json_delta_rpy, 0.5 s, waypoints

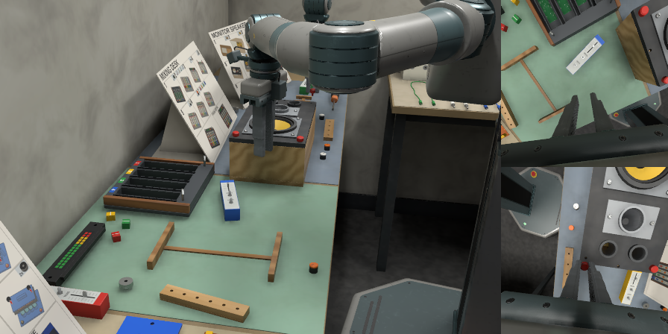R 470 -152 949, -1 -1 -100, 99 17 -1, 16. L 446 380 963, 0 0 -100, -16 -99 0, 26. Base. Camera 75 1471 1451, 31 -85 -42, -94 -35 1

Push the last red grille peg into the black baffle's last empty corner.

{"right": {"position": {"x": 1.1, "y": 8.2, "z": -12.8}, "rotation": {"roll": 0.6, "pitch": -0.3, "yaw": -0.1}, "grip": 0.00}, "left": {"position": {"x": -0.5, "y": -0.8, "z": 0.6}, "rotation": {"roll": 0.0, "pitch": -0.1, "yaw": 0.0}}, "base": {"forward": 0.0, "left": -0.2, "turn_left": 0.0}}
